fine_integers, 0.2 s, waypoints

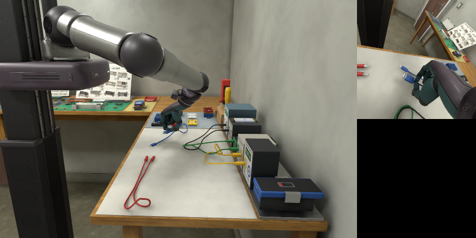R 374 141 56, -3 -4 -100, -82 57 0, 0, tips 17 38 106, 19 52 108, 7 45 63, -10 43 57, -22 42 52. Base. Camera 439 -809 377, -3 96 -27, 100 3 0
37351,14058,5553,14344,-27499,330,0,1700,3807,10626,1894,5226,10804,675,4459,6349,-990,4278,5680,-2206,4167,5165,0,0,0

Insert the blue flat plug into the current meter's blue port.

37620,6063,8553,19400,-24039,257,0,1794,4474,10253,1994,4532,10341,672,4506,6411,-994,4274,5597,-2166,4150,5257,-1,-5,0
